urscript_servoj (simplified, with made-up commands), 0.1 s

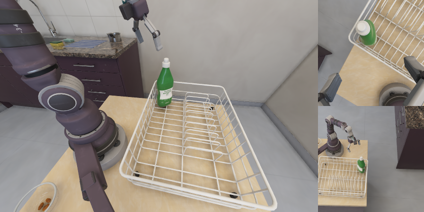R joints 10 -7 19 92 5 75 6, 248 33 303, 34 -1 -94, -2 -100 0, 92. Camera 50 -274 392, 44 58 -68, 80 -61 0
servoj([0.1688, -0.1270, 0.3267, 1.6140, 0.0846, 1.3095, 0.0971])
rq_move(1)

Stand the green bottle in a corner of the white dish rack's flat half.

halt
